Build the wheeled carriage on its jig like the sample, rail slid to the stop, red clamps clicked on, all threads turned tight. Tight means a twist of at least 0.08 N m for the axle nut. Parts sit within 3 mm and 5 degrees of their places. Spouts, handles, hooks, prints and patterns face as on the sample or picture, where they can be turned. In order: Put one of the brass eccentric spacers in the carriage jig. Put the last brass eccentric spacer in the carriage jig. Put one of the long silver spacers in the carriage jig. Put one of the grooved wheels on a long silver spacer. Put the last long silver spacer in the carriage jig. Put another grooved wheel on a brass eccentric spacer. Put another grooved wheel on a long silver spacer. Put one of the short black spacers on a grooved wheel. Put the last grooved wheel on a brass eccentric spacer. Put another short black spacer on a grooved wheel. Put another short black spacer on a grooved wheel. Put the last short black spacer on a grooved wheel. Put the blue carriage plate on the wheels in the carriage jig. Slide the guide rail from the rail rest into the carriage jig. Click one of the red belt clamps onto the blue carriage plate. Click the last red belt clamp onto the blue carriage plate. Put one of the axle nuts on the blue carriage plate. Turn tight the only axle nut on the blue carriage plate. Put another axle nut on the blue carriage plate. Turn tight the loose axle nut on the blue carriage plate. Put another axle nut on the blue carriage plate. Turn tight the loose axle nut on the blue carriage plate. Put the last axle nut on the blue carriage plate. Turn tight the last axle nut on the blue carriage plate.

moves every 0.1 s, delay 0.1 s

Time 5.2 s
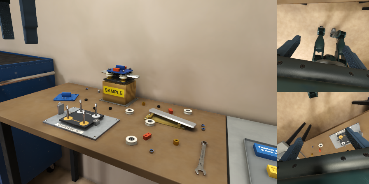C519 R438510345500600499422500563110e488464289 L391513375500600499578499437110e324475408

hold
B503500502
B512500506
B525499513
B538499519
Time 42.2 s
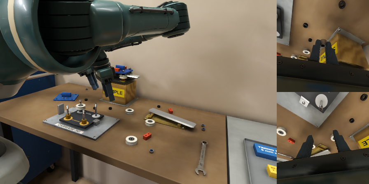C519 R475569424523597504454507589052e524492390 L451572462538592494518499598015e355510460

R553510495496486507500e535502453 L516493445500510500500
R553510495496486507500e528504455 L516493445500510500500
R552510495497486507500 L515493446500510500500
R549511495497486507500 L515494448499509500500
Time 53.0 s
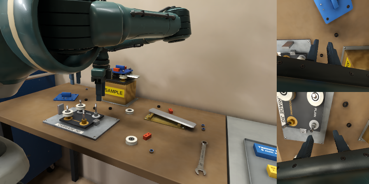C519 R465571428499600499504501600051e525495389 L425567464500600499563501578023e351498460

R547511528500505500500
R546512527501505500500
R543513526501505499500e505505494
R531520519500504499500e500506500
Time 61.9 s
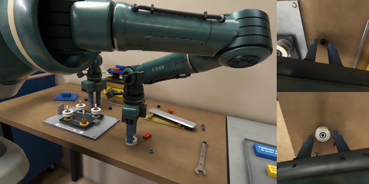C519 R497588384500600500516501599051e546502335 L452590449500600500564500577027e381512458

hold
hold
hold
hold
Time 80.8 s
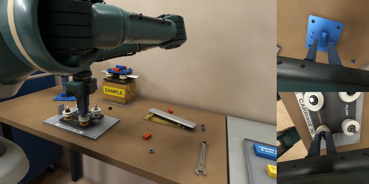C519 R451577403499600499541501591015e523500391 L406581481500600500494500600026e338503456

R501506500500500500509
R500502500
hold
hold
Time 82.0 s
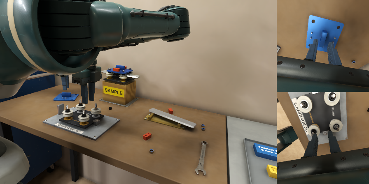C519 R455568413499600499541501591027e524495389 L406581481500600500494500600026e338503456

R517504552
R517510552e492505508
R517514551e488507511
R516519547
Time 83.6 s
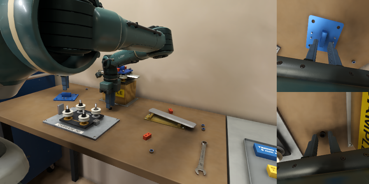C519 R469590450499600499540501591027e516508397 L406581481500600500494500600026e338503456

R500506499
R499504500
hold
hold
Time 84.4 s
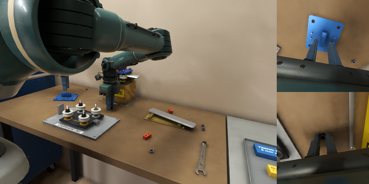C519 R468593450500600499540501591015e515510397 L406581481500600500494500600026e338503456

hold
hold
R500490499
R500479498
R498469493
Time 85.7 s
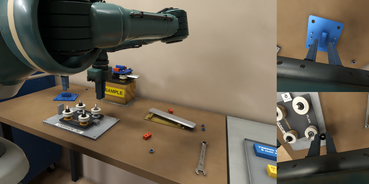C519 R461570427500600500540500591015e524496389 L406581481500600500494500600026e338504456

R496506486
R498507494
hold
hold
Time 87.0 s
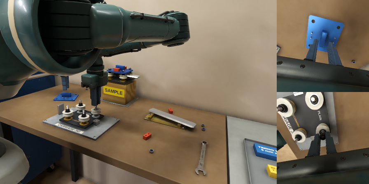C519 R459575420500600499540501591015e525498389 L406581481500600500494500600026e338503456

R500506500
R500506500
R500505500
hold
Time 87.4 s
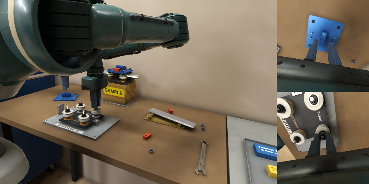C519 R459577420500600499540501591015e524499389 L406581481500600500494500600026e338503456

hold
hold
L500508500
L500516500
L500520500
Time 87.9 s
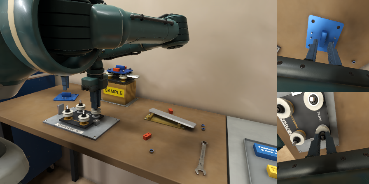C519 R459577420500600499540501591015e524500389 L406582481500600500494500600026e338504456

L500519500
R500504500 L500515500
R500508500 L501510500
R500507500 L500505501
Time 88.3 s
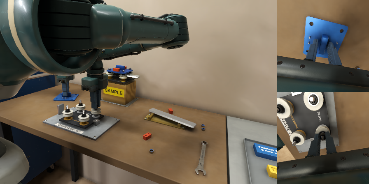C519 R459578420500600499540501591015e524500389 L406590481500600500494500600026e340508457

hold
L500500500
R500501500500500500510 L500500500500500500474
R500501500500500500508
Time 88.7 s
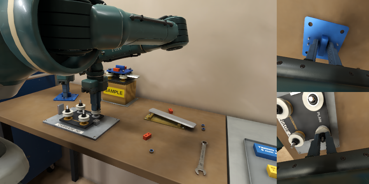C519 R459579420500600499540501591015e524501390 L406591481500600500494500600026e340508457

hold
hold
hold
hold
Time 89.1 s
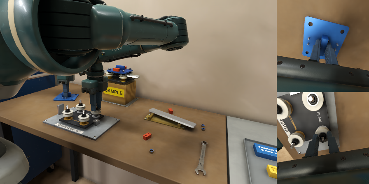C519 R459580420500600499540501591023e524501390 L406591481500600500494500600014e340508457

hold
R500487500 L501488499
R500474500500500501530 L502475497
R503465500501501500500 L507464491500502500500
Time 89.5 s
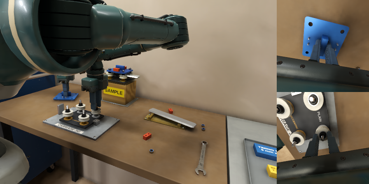C519 R459576420500600500540501591023e524500389 L406588481500600500494500600013e340508457

R508466499500502500500e507478491 L512461482500504500500
R520478499500502500500 L520466471500507500500
R532491500500503500500 L526474462500509500500e512487505
R545502499500504500500 L530482457500510501500e520490507
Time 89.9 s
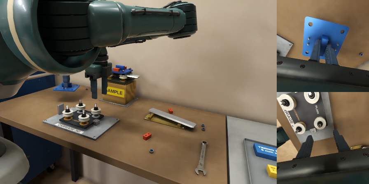C519 R465565419500600500543500590053e528492385 L412573471500600500501500600013e339501457

R553506499500504500500 L531485456500510500500e523493507
R556509499500504500500 L531488455499510500500e527496508
R556508499500504500500 L531490455499510500500e531494507
R556508499500504500500 L532493455500510500500
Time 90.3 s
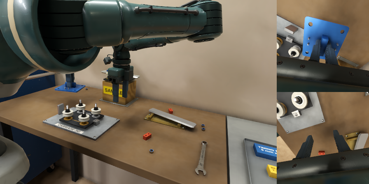C519 R487567418499600500548500588053e538493369 L424567452500600500516500599013e349498459

R557509499500505500500 L532495454500510500500
R557507500500505499500 L532496454500510499500
R556508499500504499500 L531500454499510500500
R556508499500504500500 L531502456499510500500
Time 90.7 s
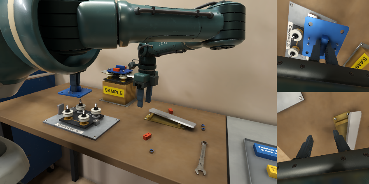C519 R511571417499600500554500584053e544496353 L437566432500600500530500595013e366497461

R556508499500505500500 L529503460500509500500
R556507499500505499500 L520507471500506499500
R556507499500504499500 L511511483500503499500
R553508500501504500500e500501494 L504508493
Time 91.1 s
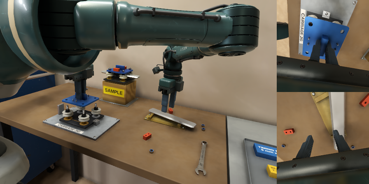C519 R535574415499600500559501580053e545498344 L446568416500600500541500591013e384499458

R548510500501504500500 L502503498500501500500
R535512499500503499500
R520514499
R508510500 L499499501
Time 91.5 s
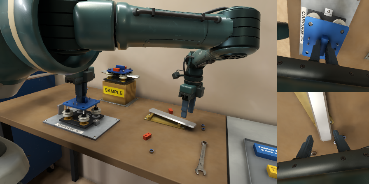C519 R552579414499600500563501578053e545499343 L447570415500600500542500591013e386501458

hold
hold
hold
hold
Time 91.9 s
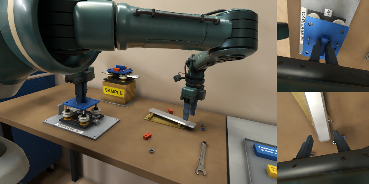C519 R553581414500600500563500578053e545500344 L447570415500600500542500591013e386501458

hold
L500501500
L500504500499499500500
L500505500
L500505500
L500505500
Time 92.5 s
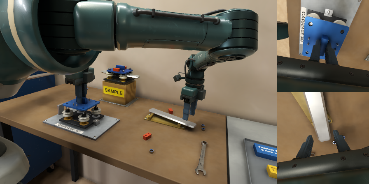C519 R553581415500600500563500578053e545500344 L447571415500600499541501591013e385502458

L500506500
L500505500
L500505500
L500505500
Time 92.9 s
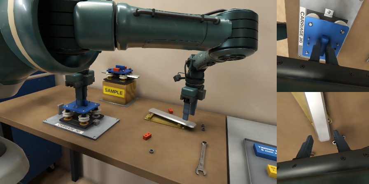C519 R553581415500600500563500578053e545500344 L447574415500600499541501591013e386503458

L500505500
hold
hold
hold
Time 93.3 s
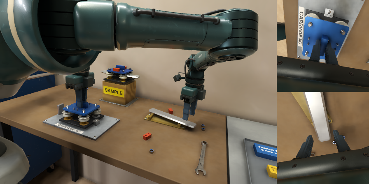C519 R553581414500600500563500578053e545500344 L447575416500600499541501591013e386504457

hold
R500510500
R500520500
R500521500499501500500
R500514500
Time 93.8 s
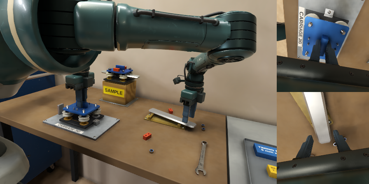C519 R553585414500600500563500578053e545502345 L447575415500600499541501591013e386504457

R499507500
hold
hold
R500499500500500500460 L500501500500500500510
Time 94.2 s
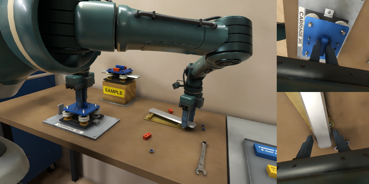C519 R553589414500600499564501577053e545503346 L447575416500600499541501591013e386504458

R500499500500500500460 L500501500500500500508
R500500500500500500460
R500500500500500500460
R500500500500500500490
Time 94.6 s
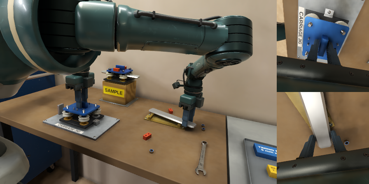C519 R553589414500600499564501577042e545503346 L447576416500600499541501591021e386504457

R500500500500500500490
R500500500500500500490
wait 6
R498490499 L500489501
R494479496500499500500 L499479504500501500503
R485475491501498500500 L496478513501504500500
R475479484501497500500 L492484524502507501500
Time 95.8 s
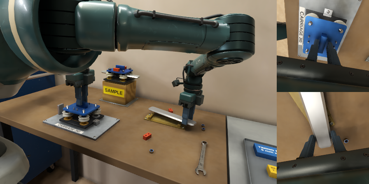C519 R552585414500600499563501577041e545502344 L447571416500600499542501591023e385502458

R465488478500495501500 L489491538502511501500
R458496474500493501500 L486497548502514501500e471490504
R454501472500492501500 L484500553503515501500
R454502471500492501500 L484500554503515501500
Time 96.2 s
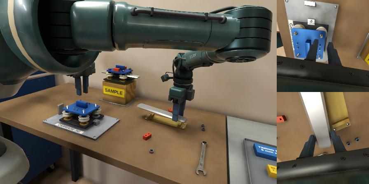C519 R538579406501600499558500582041e546500335 L443567431499600502555499584024e375498460

R455503471500492501500 L485502553503516501500
R454503471500492501500 L485502554503516501500
R454504475500493501500 L485503554503516502500
R457505481500493501500 L484505554504516502500
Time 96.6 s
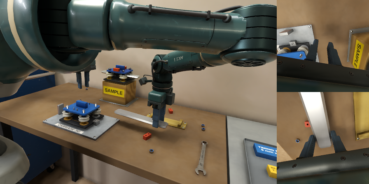C519 R518580394501600500547500588041e545500328 L438568455499600506572496569024e365496461

R465505491e501499516 L485507554504516502500
R474504500500498501500e500499520 L485508553503516502500
R487502503 L485509553503516502500
R495501501 L485510553503516502500
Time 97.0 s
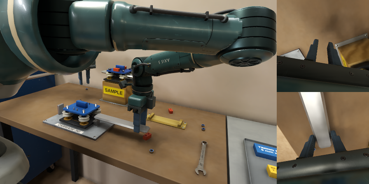C519 R503582390501600500541500591041e546501334 L432570478498599511586496550024e360498461

L486511552503516503500
L486512552503516503500
R500499500500500501500 L486513551503516503500
L487514549503515503500
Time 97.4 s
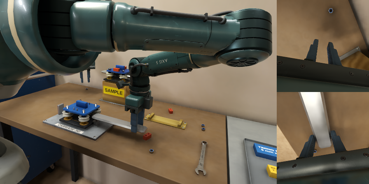C519 R502582390500600500541500591041e546501335 L427575501498599516596497529024e362502461

L491521539503513502500
L495528527502510502500
L498528515
L500523507501502500500
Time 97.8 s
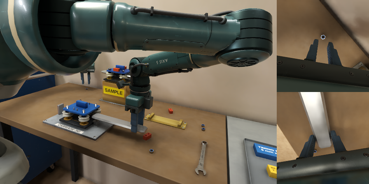C519 R502582390500600500541500591041e546501335 L423584518498598519599500511024e369508460

L500513503
hold
L501500500
R500500500 L501500499
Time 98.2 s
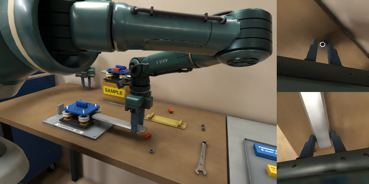C519 R502582390500600500541500591041e546501335 L423590520498598520600500509024e372512459

hold
R498500501
R496499502500499501500
R495499503
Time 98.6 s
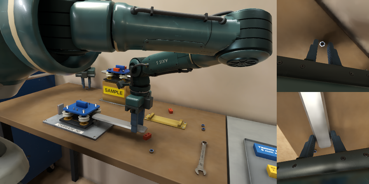C519 R502582390500600500541500591041e546501335 L423590520498598520600500509024e372512459

R495499503
R494499502
R494499502
R494500502
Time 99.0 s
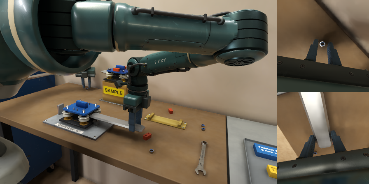C519 R500582392499600499541501591041e546501338 L423590520498598520600500509024e372512459

R495500502
R494499502
R495499502
hold
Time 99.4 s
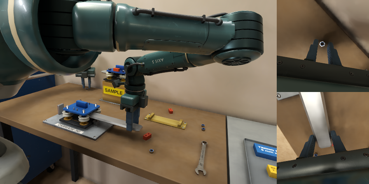C519 R497582393499600500541501591041e546502340 L423590520498598520600500509024e372512459

hold
hold
R491499503
R481499507
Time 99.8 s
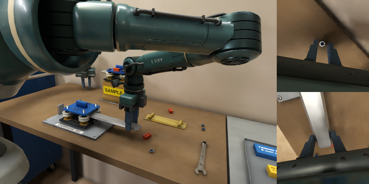C519 R496582393499600500541501591041e546502341 L423590520498598520600500509024e372512459

R474499510
R472499511
R472499511
R472500511e489501533
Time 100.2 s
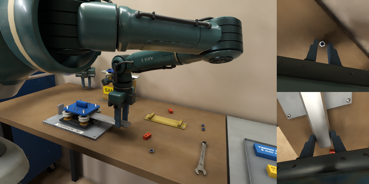C519 R486582398499600499541501591041e544503353 L423590520498598520600500509024e372512459

R472500511
R472499511
R472499511500500501500
R472499511
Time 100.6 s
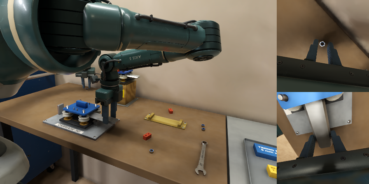C519 R474582403499600499541501591041e539504367 L423590520498598520600500509024e372512459

R475499510
R480499508
R488499504
hold
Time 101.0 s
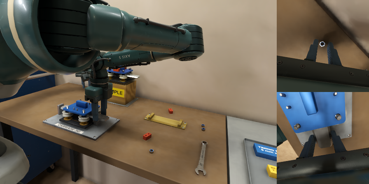C519 R464582407499600499541501591041e533506378 L423590520498598520600500509024e372512459

hold
hold
R499499501
R497500502
R496500502
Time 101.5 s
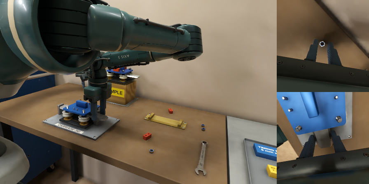C519 R464582407499600499541501591041e532506379 L423590520498598520600500509024e372512459

R497500501
hold
hold
R500500500500501500510
